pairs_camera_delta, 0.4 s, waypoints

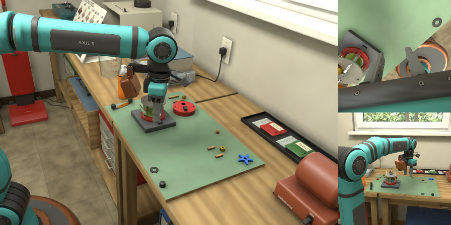R -36 4 930, -6 85 53, -13 52 -85, 42. Camera 621, 6 -85 -52

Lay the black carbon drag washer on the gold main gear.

position x=-6 y=+138 z=-66 rotation rx=-1.4 ry=+12.1 rz=+7.1
